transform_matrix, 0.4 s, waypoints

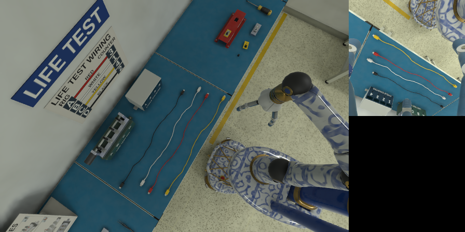R 303 -170 377, 0 0 -100, 0 100 0, 142, tips 0 -82 147, 71 41 147, -71 41 147. Base. Camera 521 188 1139, 11 -21 -97, -89 -46 0
matrix: -1.000 0.000 0.001 0.303 0.000 1.000 0.000 -0.170 -0.001 0.000 -1.000 0.377; gripper: 0.142; thumb: 0.000 -0.082 0.147; index: 0.071 0.041 0.147; middle: -0.071 0.041 0.147
base: 0.000 0.000 0.000

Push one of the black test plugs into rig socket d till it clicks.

matrix: -1.000 0.000 0.000 0.303 0.000 1.000 0.000 -0.170 0.000 0.000 -1.000 0.377
base: 0.066 0.033 -0.002
